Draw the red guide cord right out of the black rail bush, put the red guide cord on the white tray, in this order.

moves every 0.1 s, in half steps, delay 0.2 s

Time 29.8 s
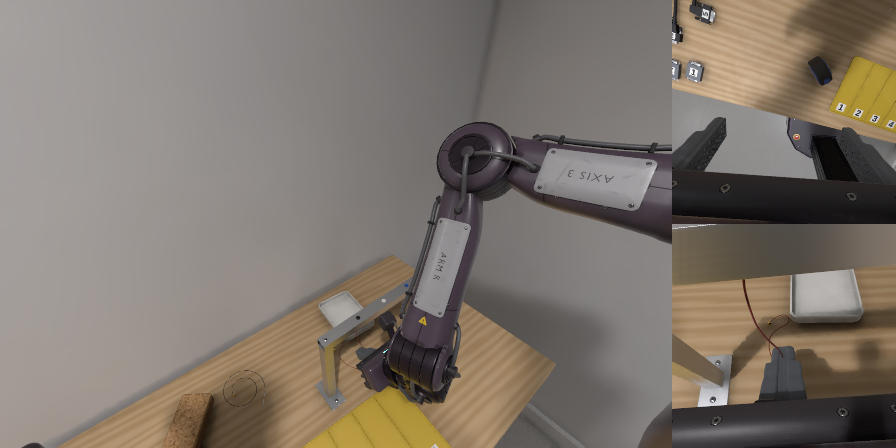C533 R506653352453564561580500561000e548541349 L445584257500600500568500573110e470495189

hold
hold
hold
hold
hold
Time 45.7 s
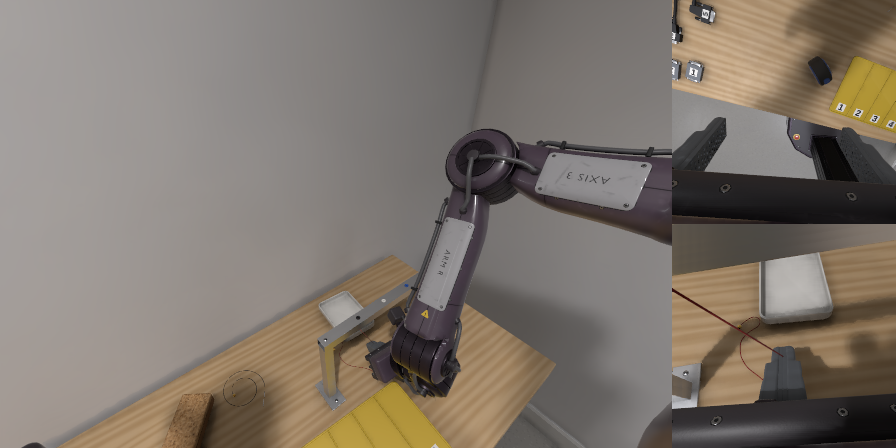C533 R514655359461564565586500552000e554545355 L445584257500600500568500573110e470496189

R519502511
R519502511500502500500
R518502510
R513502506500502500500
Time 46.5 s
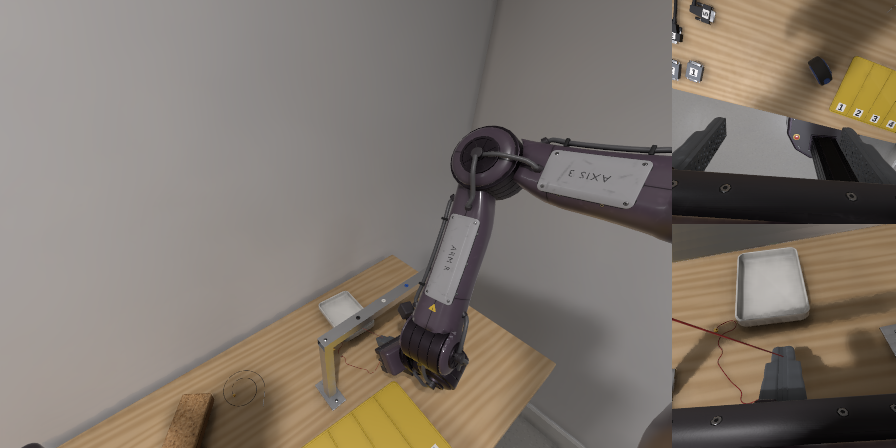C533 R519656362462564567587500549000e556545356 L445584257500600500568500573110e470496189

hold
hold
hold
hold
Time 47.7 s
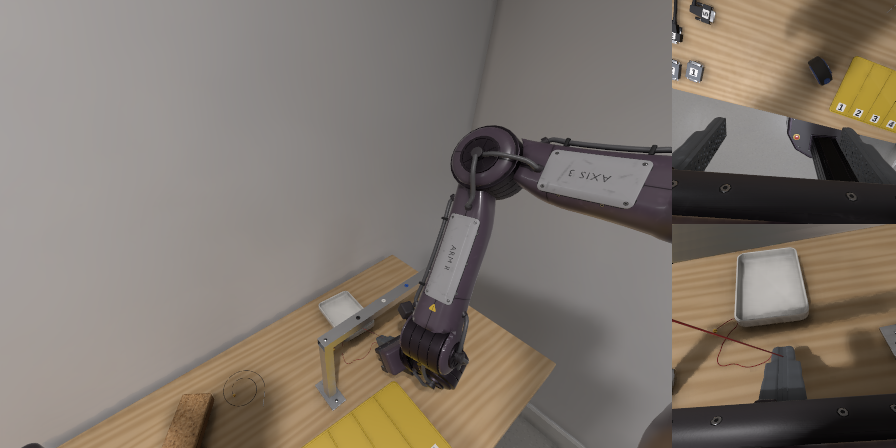C533 R519656362462564567587500549000e556545356 L445584257500600500568500573110e470496189

hold
hold
hold
hold
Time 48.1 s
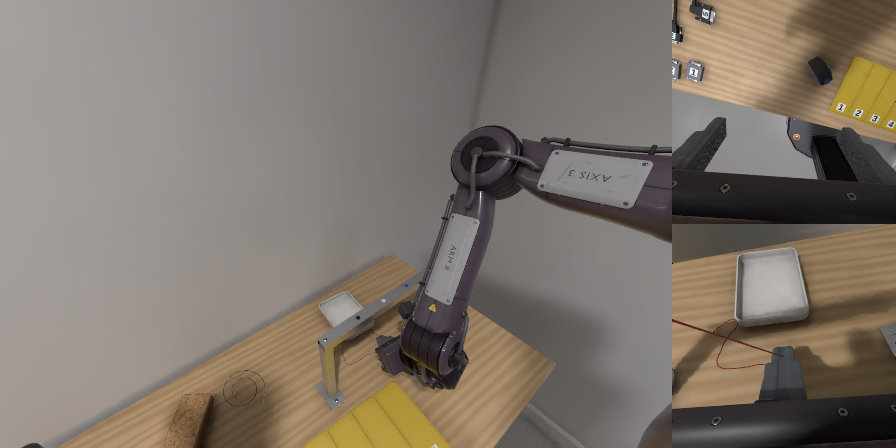C533 R519656362462564567587500549000e556545356 L445584257500600500568500573110e470496189

hold
hold
hold
hold
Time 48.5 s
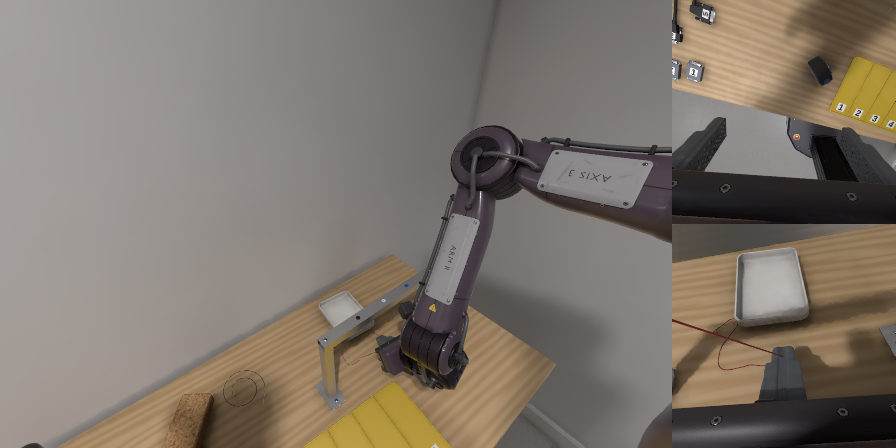C533 R519656362462564567587500549000e556545356 L445584257500600500568500573110e470496189

hold
hold
hold
hold
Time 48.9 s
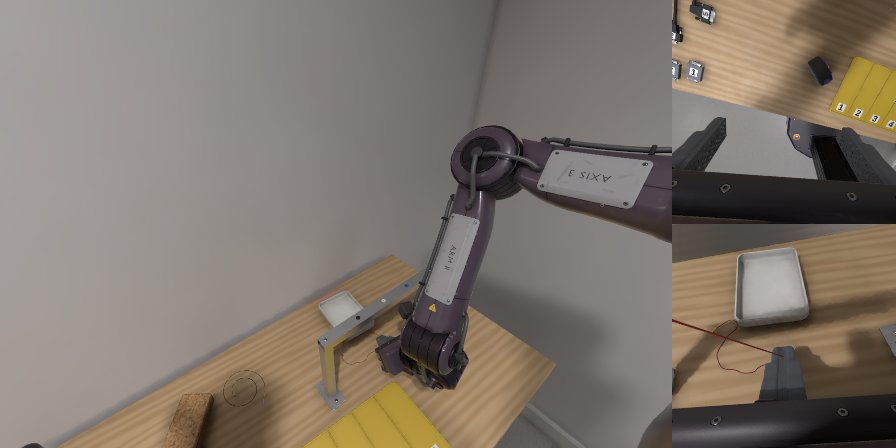C533 R519656362462564567587500549000e556545356 L445584257500600500568500573110e470496189

hold
hold
hold
hold
hold
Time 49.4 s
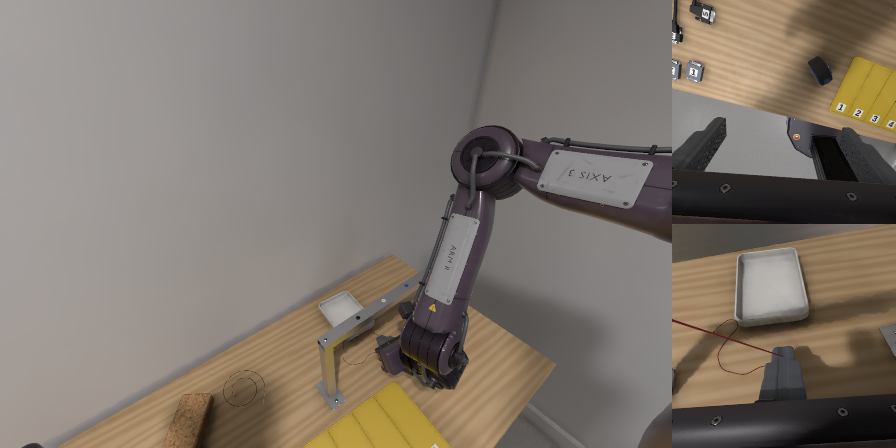C533 R519656362462564567587500549000e556545356 L445584257500600500568500573110e470496189

hold
hold
hold
hold
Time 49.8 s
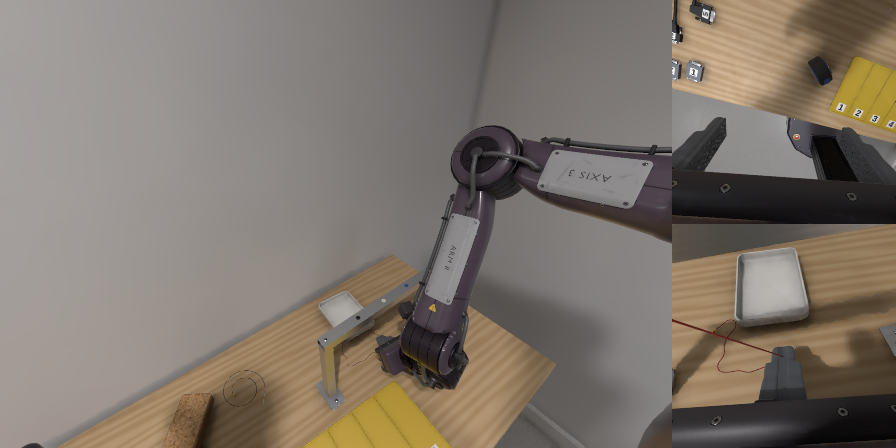C533 R519656362462564567587500549000e556545356 L445584257500600500568500573110e470496189

hold
hold
hold
hold
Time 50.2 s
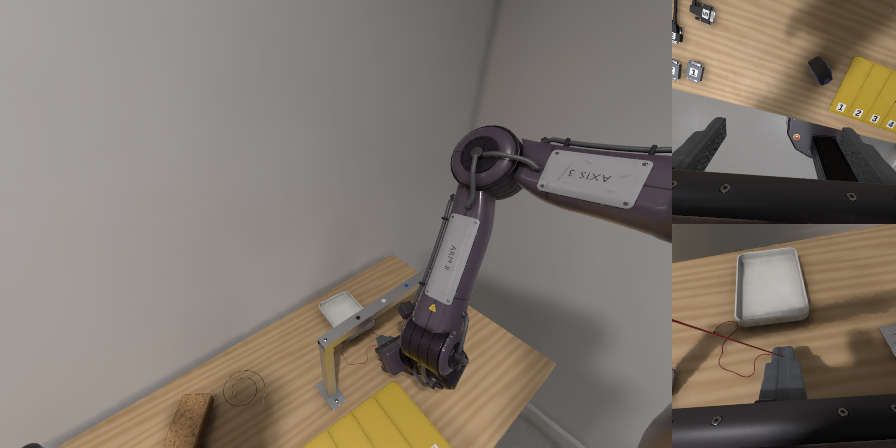C533 R519656362462564567587500549000e556545356 L445584257500600500568500573110e470496189

hold
hold
hold
hold
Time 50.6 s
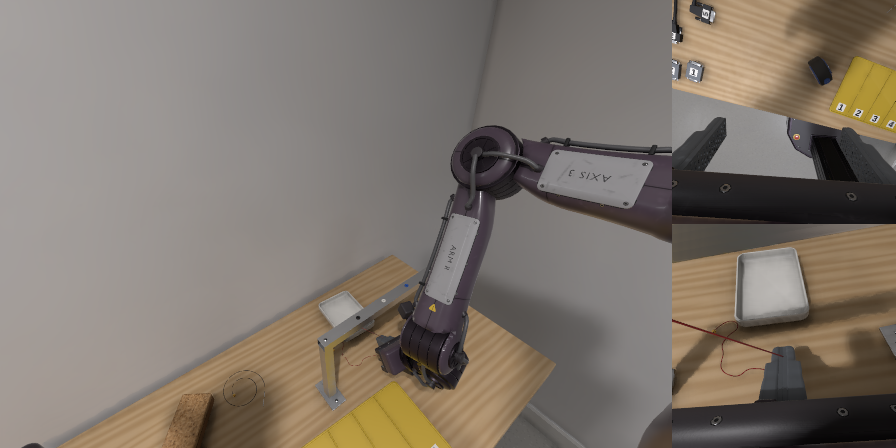C533 R519656362462564567587500549000e556545356 L445584257500600500568500573110e470496189

hold
hold
hold
hold
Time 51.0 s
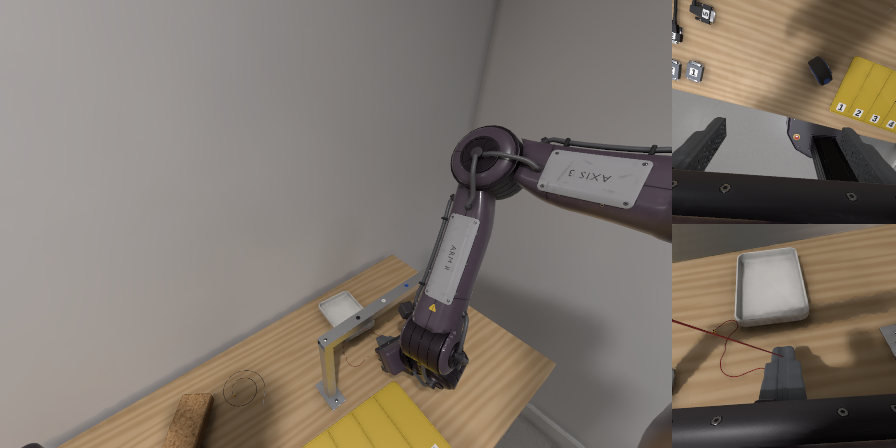C533 R519656362462564567587500549000e556545356 L445584257500600500568500573110e470496189

hold
hold
hold
hold
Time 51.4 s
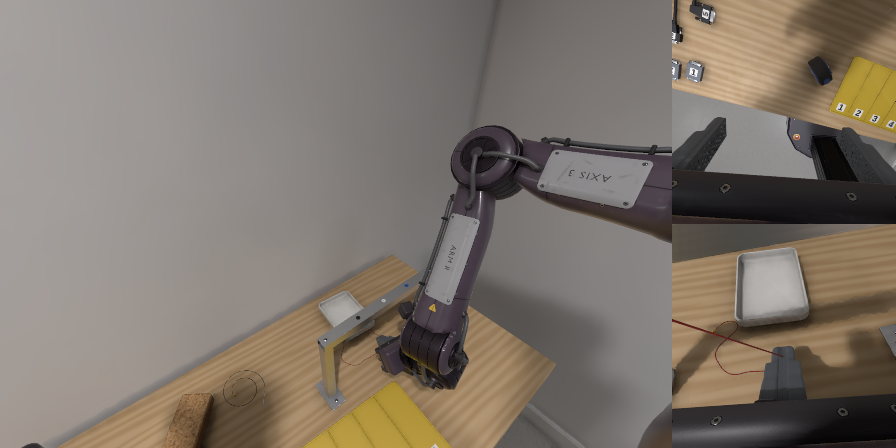C533 R519656362462564567587500549000e556545356 L445584257500600500568500573110e470496189

hold
hold
hold
hold
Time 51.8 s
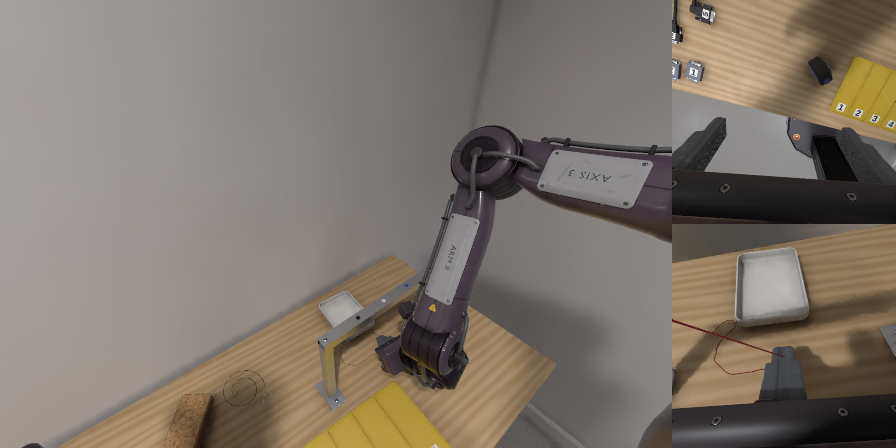C533 R519656362462564567587500549000e556545356 L445584257500600500568500573110e470496189

hold
hold
hold
hold
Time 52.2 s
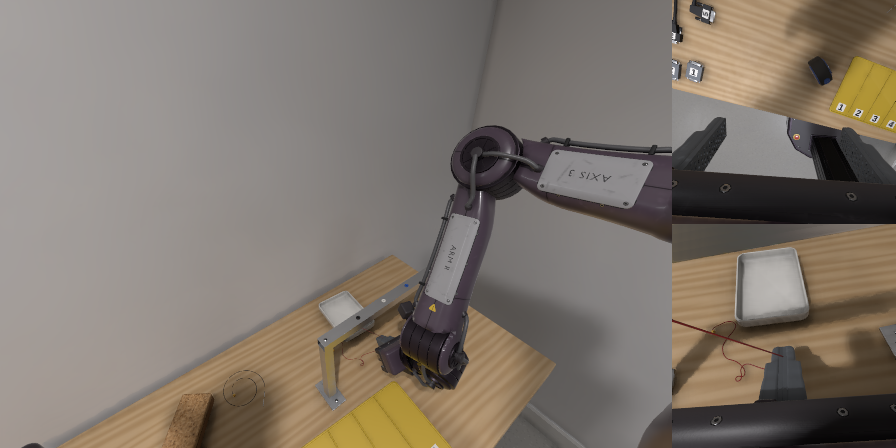C533 R519656362462564567587500549000e556545356 L445584257500600500568500573110e470496189

hold
hold
hold
hold
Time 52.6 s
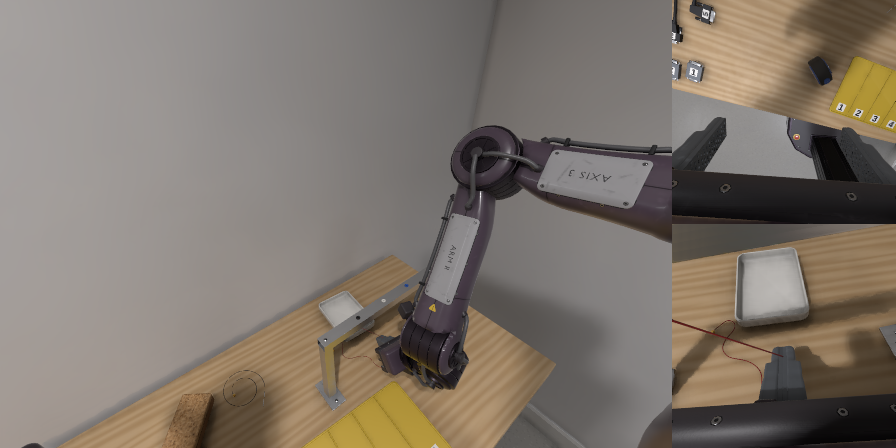C533 R519656362462564567587500549000e556545356 L445584257500600500568500573110e470496189

hold
hold
hold
hold
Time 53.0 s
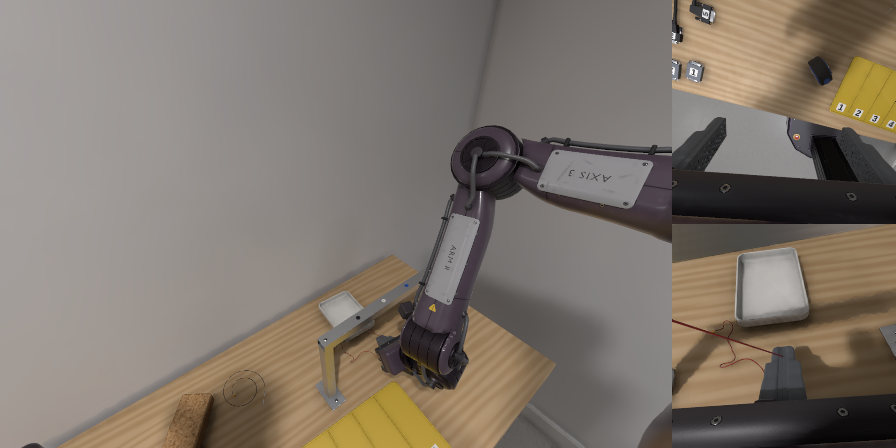C533 R519656362462564567587500549000e556545356 L445584257500600500568500573110e470496189

hold
hold
hold
hold
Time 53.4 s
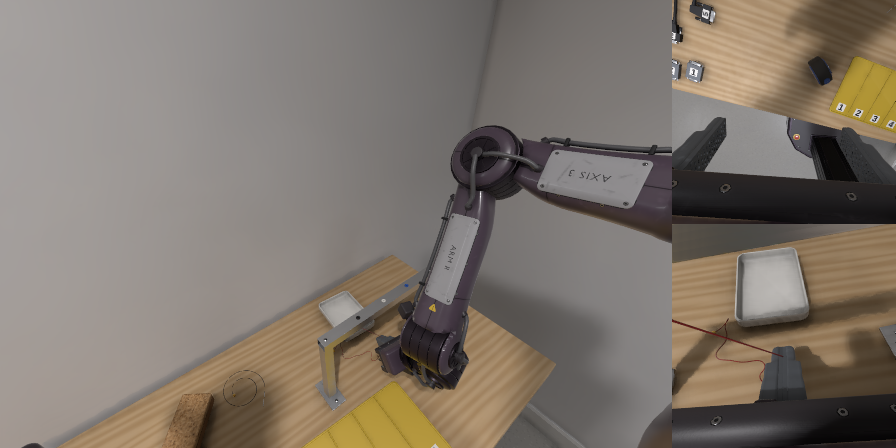C533 R519656362462564567587500549000e556545356 L445584257500600500568500573110e470496189

hold
hold
hold
hold
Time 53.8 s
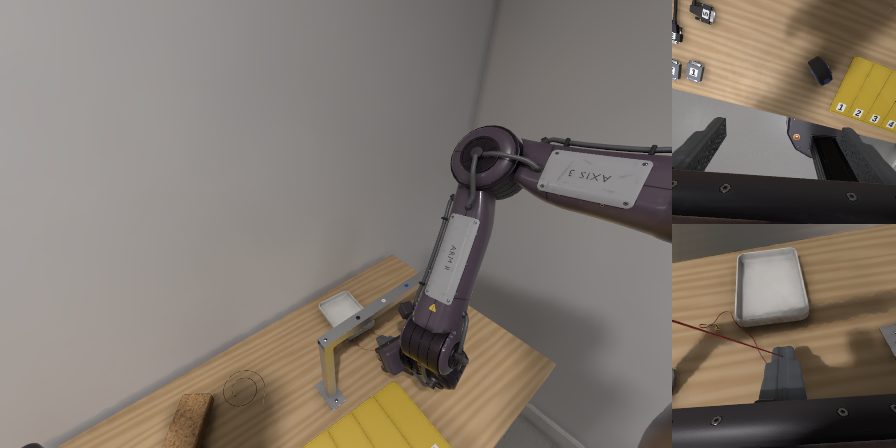C533 R519656362462564567587500549000e556545356 L445584257500600500568500573110e470496189

hold
hold
hold
hold
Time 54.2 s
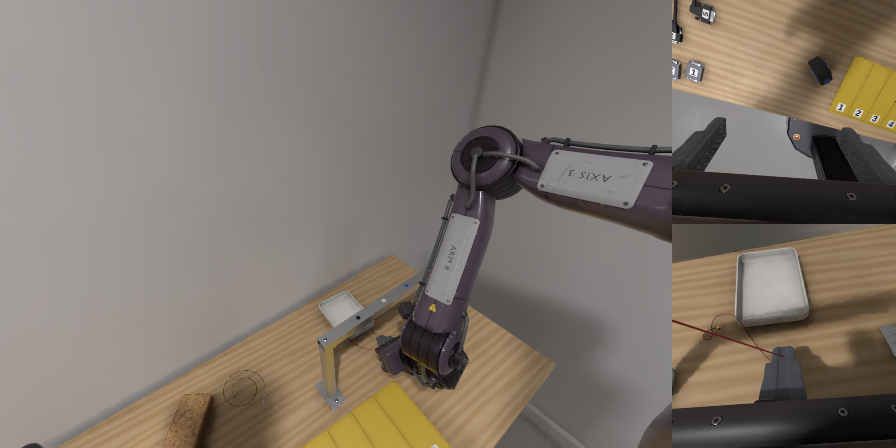C533 R519656362462564567587500549000e556545356 L445584257500600500568500573110e470496189

hold
hold
hold
hold
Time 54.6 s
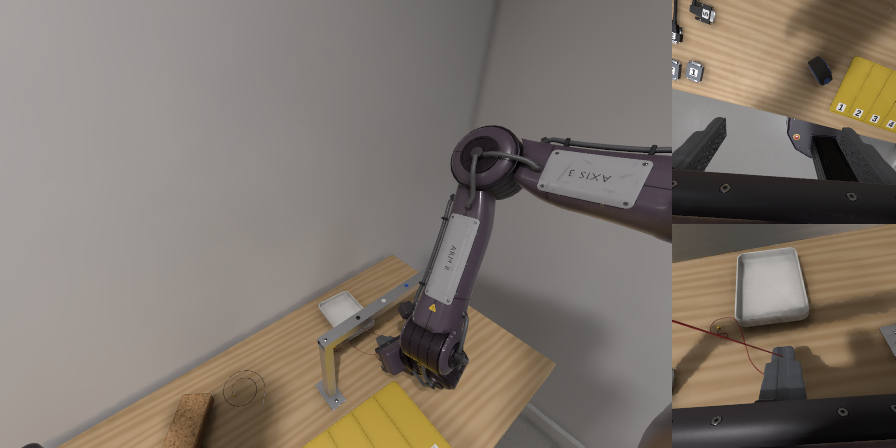C533 R519656362462564567587500549000e556545356 L445584257500600500568500573110e470496189

hold
hold
hold
hold
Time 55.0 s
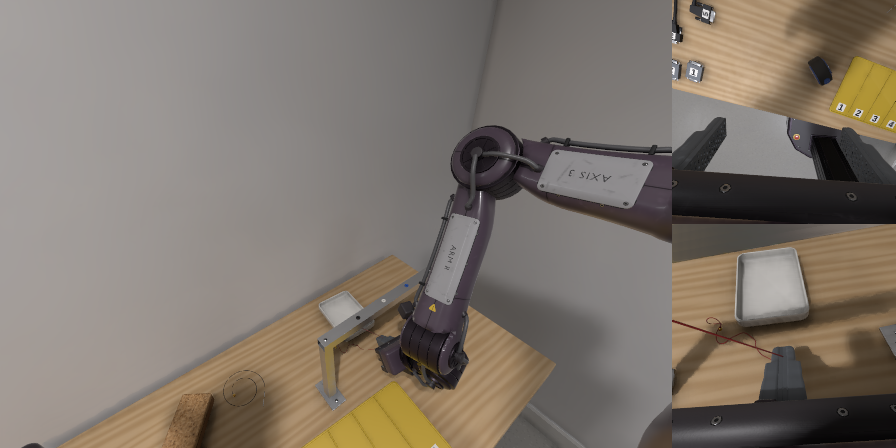C533 R519656362462564567587500549000e556545356 L445584257500600500568500573110e470496189

hold
hold
hold
hold
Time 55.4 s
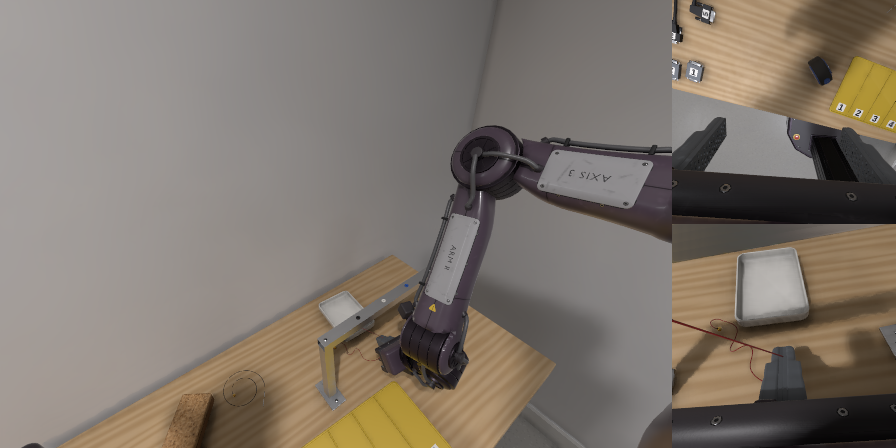C533 R519656362462564567587500549000e556545356 L445584257500600500568500573110e470496189

hold
hold
hold
hold
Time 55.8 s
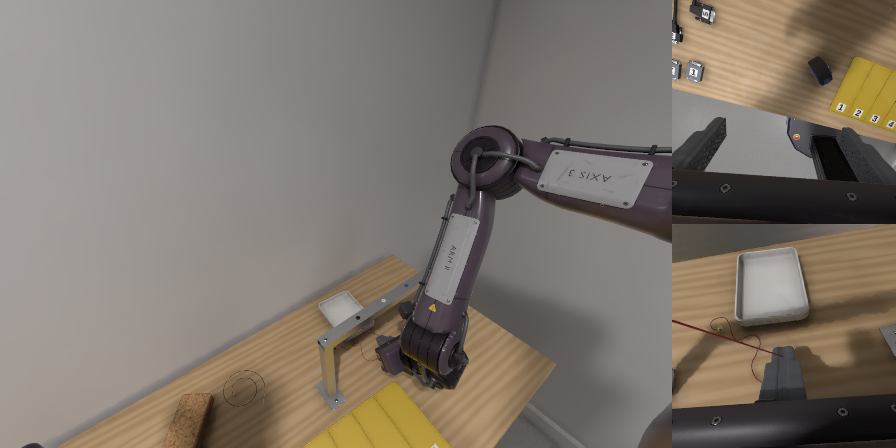C533 R519656362462564567587500549000e556545356 L445584257500600500568500573110e470496189

hold
hold
hold
hold
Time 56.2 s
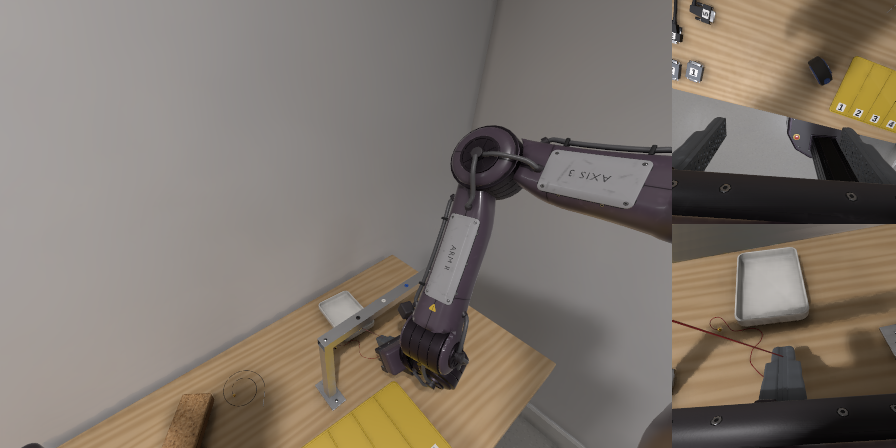C533 R519656362462564567587500549000e556545356 L445584257500600500568500573110e470496189

hold
hold
hold
hold
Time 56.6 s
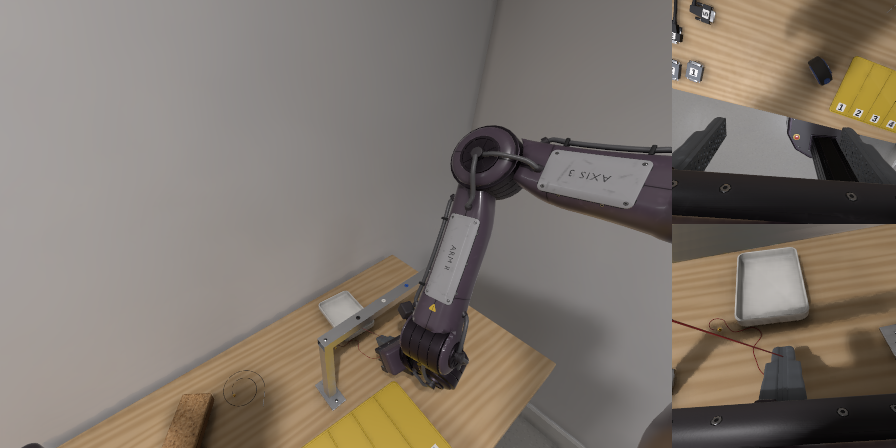C533 R519656362462564567587500549000e556545356 L445584257500600500568500573110e470496189

hold
hold
hold
hold
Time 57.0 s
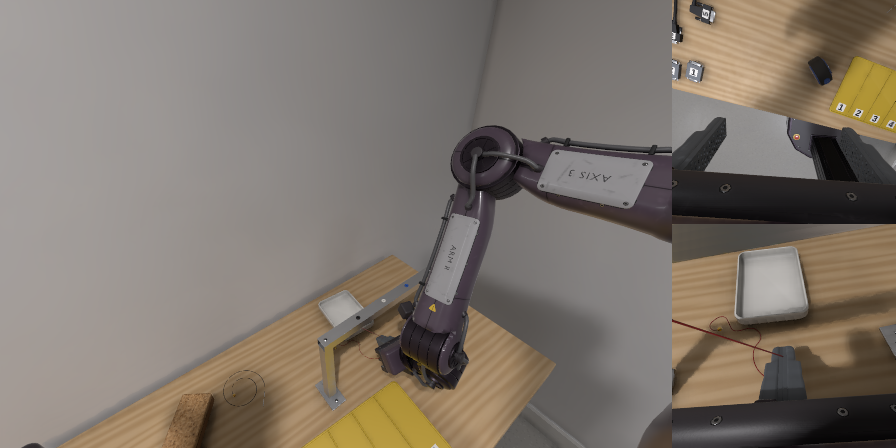C533 R519656362462564567587500549000e556545356 L445584257500600500568500573110e470496189

hold
R504498499
R510492495503498503500
R518484489509494505500
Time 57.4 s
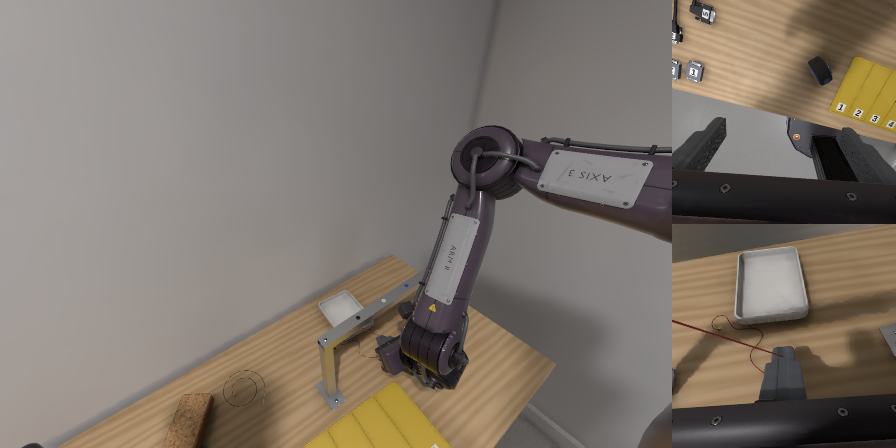C533 R519656362462564567587500549000e556545356 L445584257500600500568500573110e470496189

R526476486513492506500
R530472481512490508500e530530517
R529470476511490510500e556546528
R526470473511490510500e577560533
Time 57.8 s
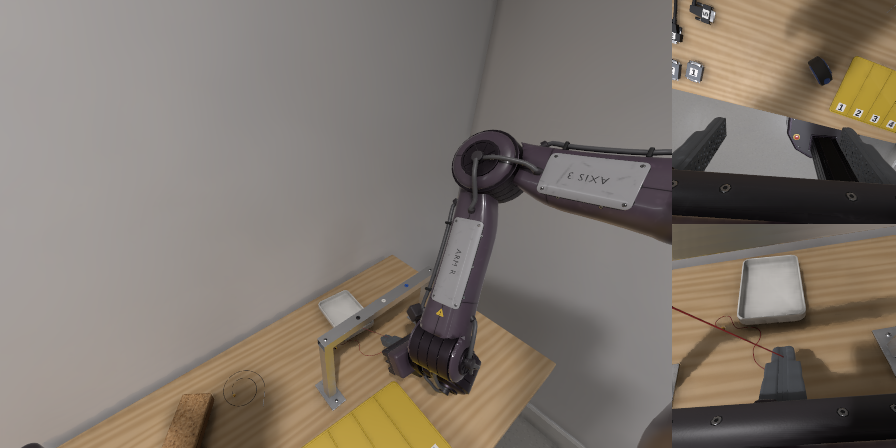C533 R523652360457558569584500554000e560549359 L445584257500600500568500573110e470496189

R522470472514488509500e584558527
R519468469514490509500e574544519
R516468465511490510500e551532507
R512470464511490510500e534526501
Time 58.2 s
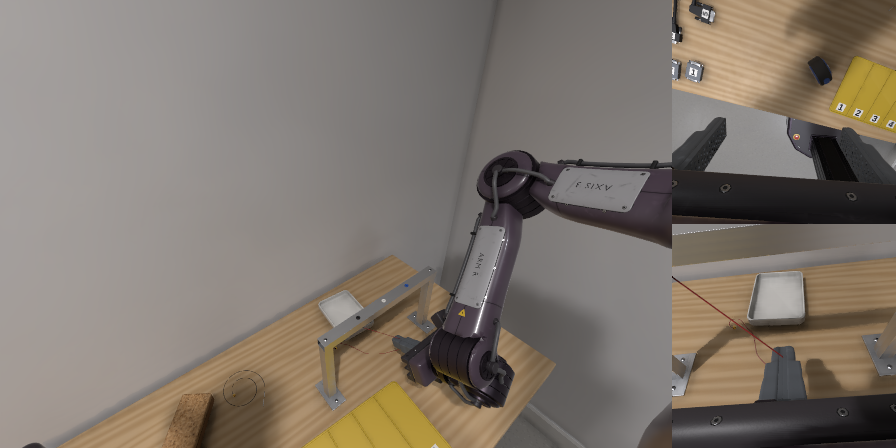C533 R527645354448549570580500560000e579561365 L445584257500600500568500573110e470496189

R509474467510492508500e522518499
R509478475509494505500
R506486487505496504500
hold
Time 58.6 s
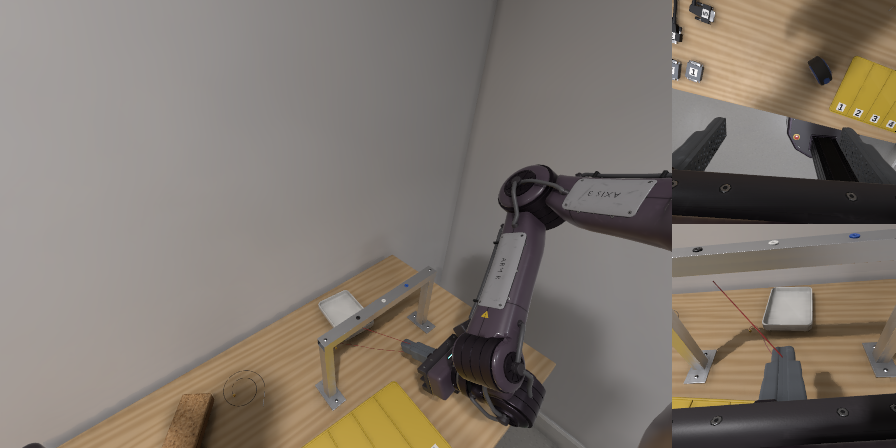C533 R529639347441540570576500565000e585566365 L445584257500600500568500573110e470495189

hold
hold
hold
hold
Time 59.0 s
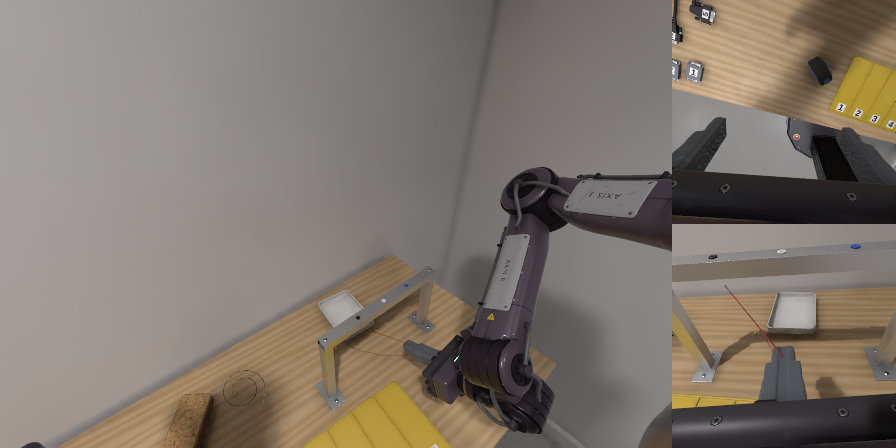C533 R530638346439539569575500566000e585566365 L445584257500600500568500573110e470496189

hold
hold
hold
hold
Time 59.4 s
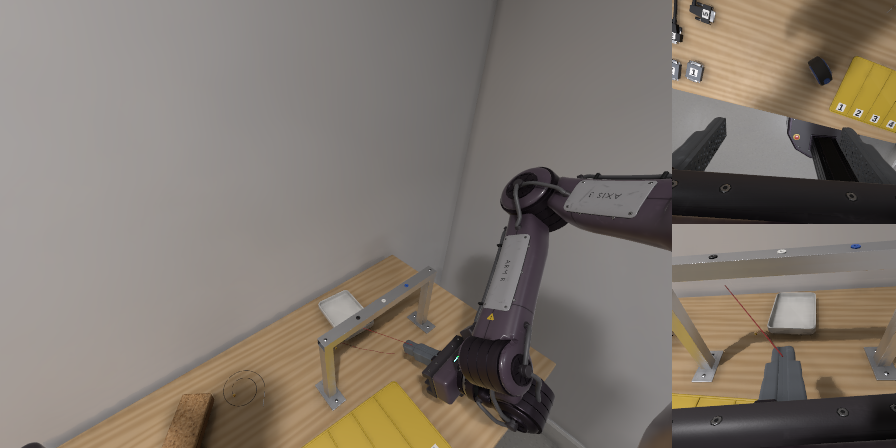C533 R530638346439539569575500566000e585566365 L445584257500600500568500573110e470496189

hold
hold
hold
hold
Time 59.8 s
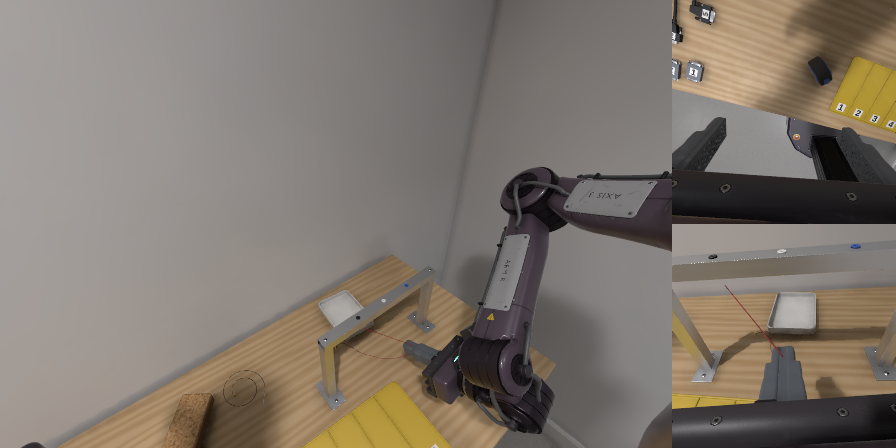C533 R530638346439539569575500566000e585566365 L445584257500600500568500573110e470496189

hold
hold
hold
hold
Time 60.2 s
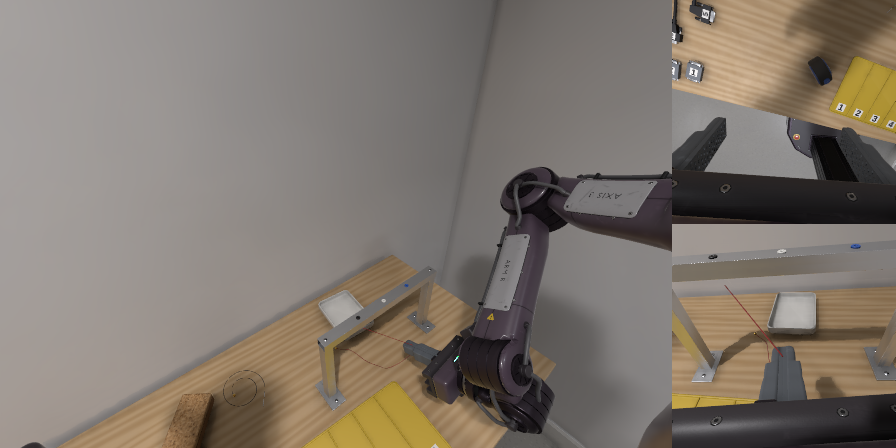C533 R530638346439539569575500566000e585566365 L445584257500600500568500573110e470496189

hold
hold
hold
hold
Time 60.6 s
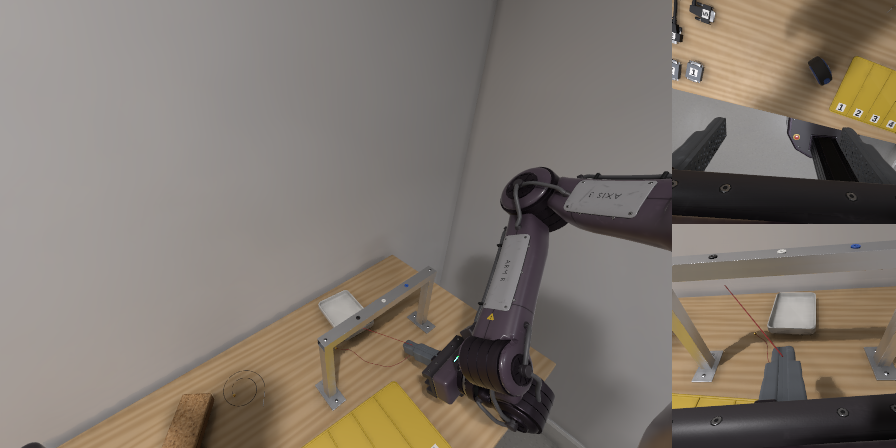C533 R530638346439539569575500566000e585566365 L445584257500600500568500573110e470496189

hold
hold
hold
hold
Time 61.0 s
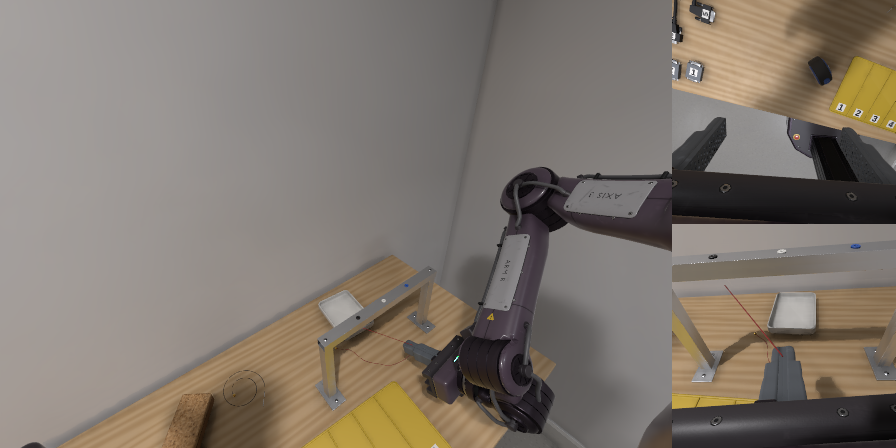C533 R530638346439539569575500566000e585566365 L445584257500600500568500573110e470496189

hold
hold
hold
hold
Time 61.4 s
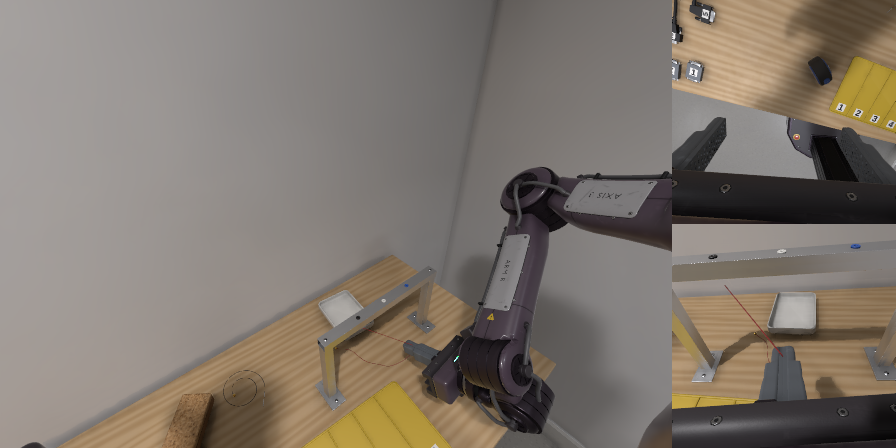C533 R530638346439539569575500566000e585566365 L445584257500600500568500573110e470496189

hold
hold
hold
hold
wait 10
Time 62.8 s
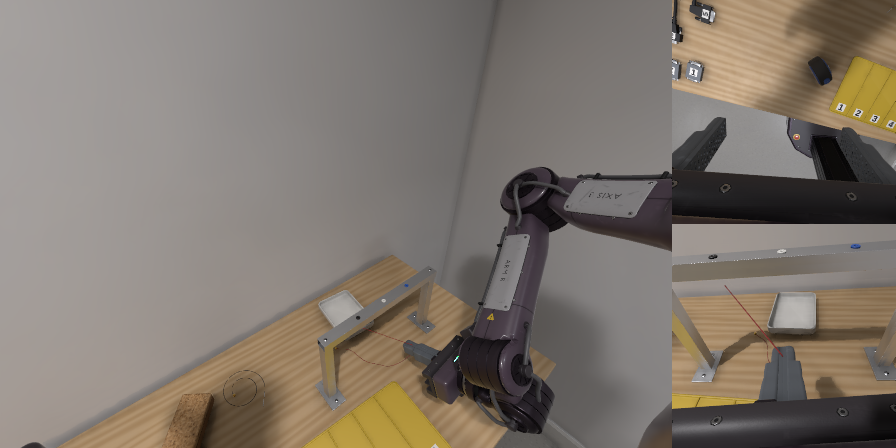C533 R530638346439539569575500566000e585566365 L445584257500600500568500573110e470496189

hold
hold
hold
hold
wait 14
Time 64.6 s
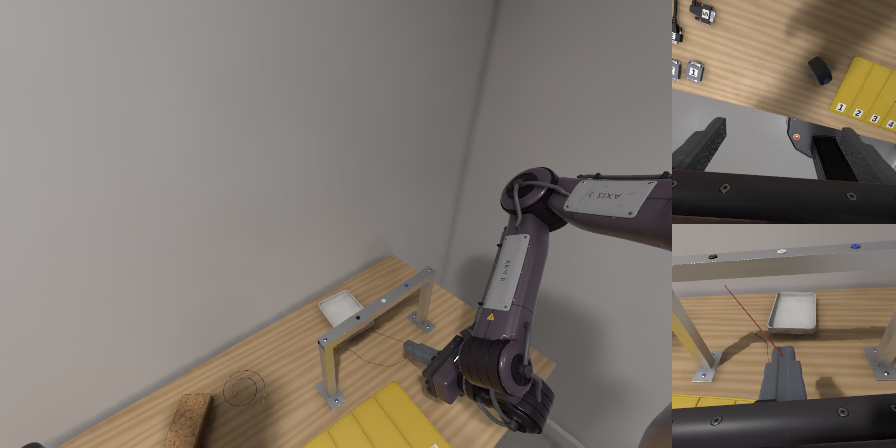C533 R530638346439539569575500566000e585566365 L445584257500600500568500573110e470496189

hold
hold
hold
hold
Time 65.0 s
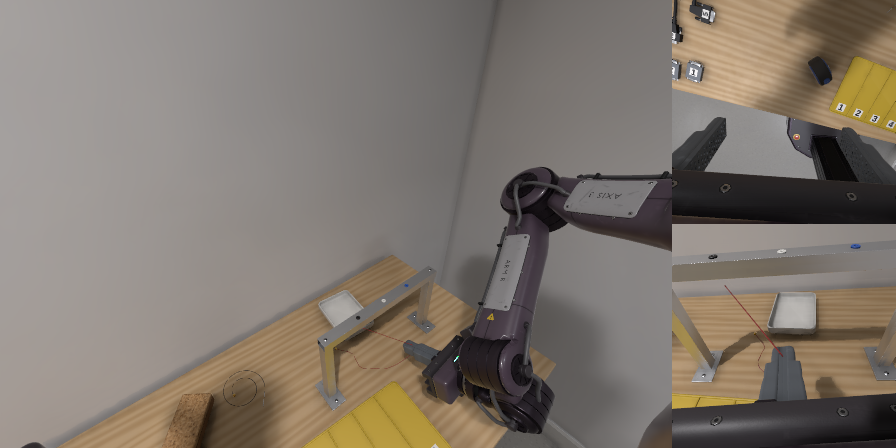C533 R530638346439539569575500566000e585566365 L445584257500600500568500573110e470496189

hold
hold
hold
hold
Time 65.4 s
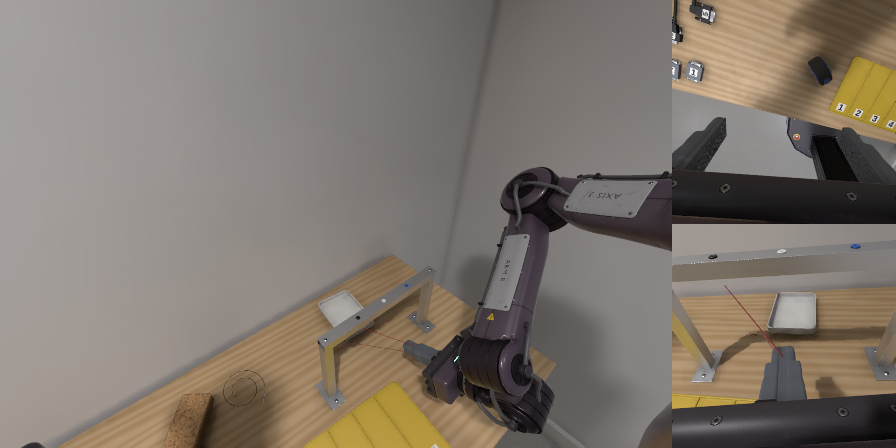C533 R530638346439539569575500566000e585566365 L445584257500600500568500573110e470496189

hold
hold
hold
hold
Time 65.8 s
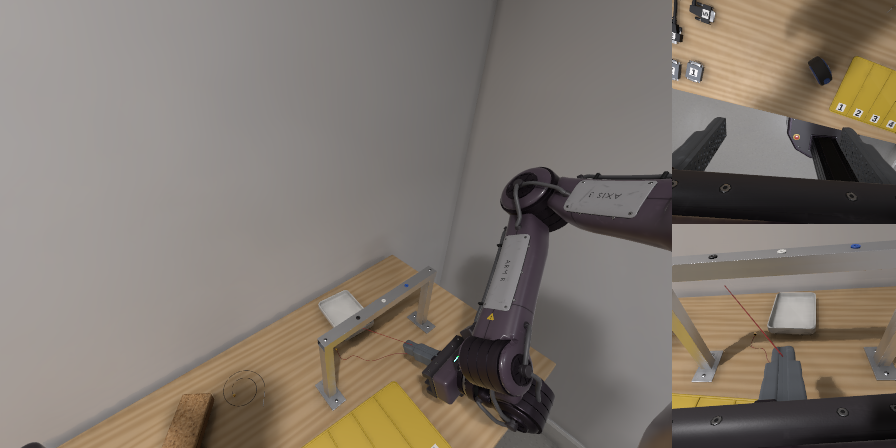C533 R530638346439539569575500566000e585566365 L445584257500600500568500573110e470496189

hold
hold
hold
hold
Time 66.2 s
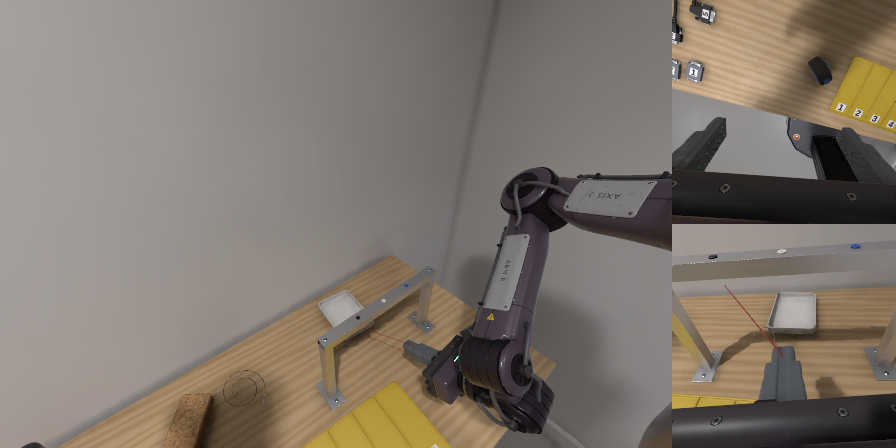C533 R530638346439539569575500566000e585566365 L445584257500600500568500573110e470496189

hold
hold
hold
hold
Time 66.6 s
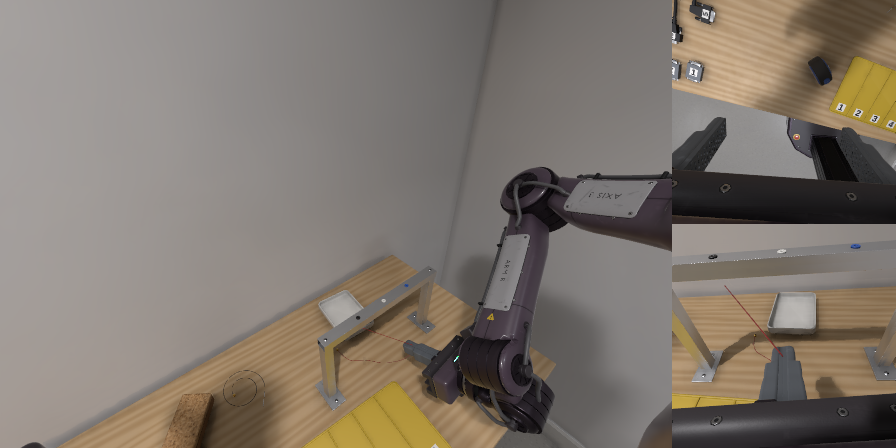C533 R530638346439539569575500566000e585566365 L445584257500600500568500573110e470496189

hold
hold
hold
hold
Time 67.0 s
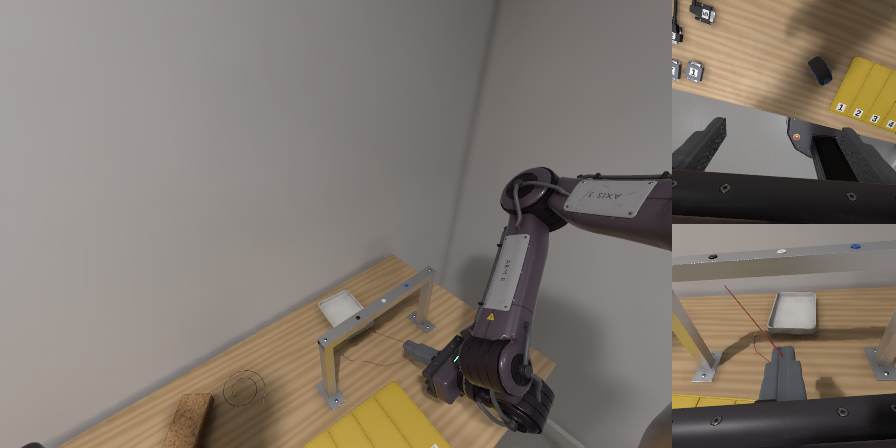C533 R530638346439539569575500566000e585566365 L445584257500600500568500573110e470496189

hold
hold
hold
hold
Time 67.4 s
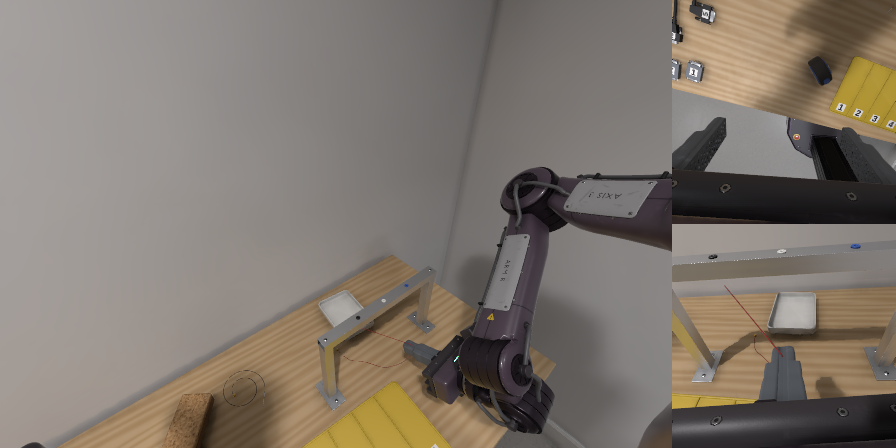C533 R530638346439539569575500566000e585566365 L445584257500600500568500573110e470496189

hold
hold
R501502498493504508500
R497504497483510518500
